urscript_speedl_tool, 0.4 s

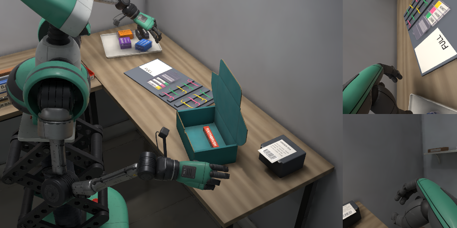R 144 926 932, 68 58 45, 71 -40 -57, 24, tips 15 27 124, 24 66 125, 6 66 125, -10 41 66, -21 39 59. L -100 1021 1963, 24 92 31, -84 4 53, 72, tips 14 -3 124, 24 -90 126, 7 -90 125, -10 -40 66, -22 -40 59. Base. Camera 1120, 0 61 80, 100 0 0

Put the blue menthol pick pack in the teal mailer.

speedl(in_tool([0.000, 0.000, 0.000, 0.00, 0.00, 0.00]), a=5) # right
rq_move(191) # right
set_thumb([0.000, 0.000, 0.000]) # right
set_index([0.000, 0.000, 0.000]) # right
set_middle([0.000, 0.000, 0.000]) # right
set_ring([0.000, 0.000, 0.000]) # right
set_little([0.000, 0.000, 0.000]) # right
speedl(in_tool([-0.072, 0.120, 0.028, 0.03, -0.05, 0.12]), a=5) # left
rq_move(65) # left
set_thumb([0.000, 0.000, 0.000]) # left
set_index([0.000, 0.000, 0.000]) # left
set_middle([0.000, 0.000, 0.000]) # left
set_ring([0.000, 0.000, 0.000]) # left
set_little([0.000, 0.000, 0.000]) # left
set_base([0.000, 0.000, 0.000])
